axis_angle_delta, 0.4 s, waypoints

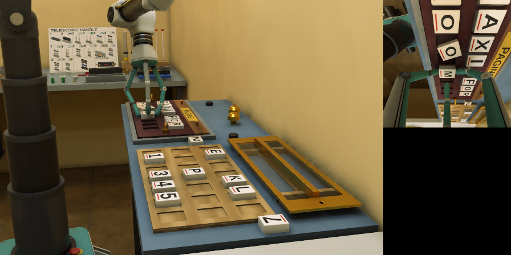R 335 -70 36, -7 -40 -91, 78 -60 20, 41, tips 0 -29 199, 25 15 200, -19 11 198. Base. Camera 26 -1263 360, 34 90 -29, 94 -35 0

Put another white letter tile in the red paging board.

position: -0.1 0.0 0.0; rotation: 0.98 -0.11 0.16 0.1; gripper: 0.1; thumb: 0.0 3.2 -1.1; index: -3.8 -2.7 -1.9; middle: 3.2 -1.8 -1.5
base: 0.0 -0.1 0.0
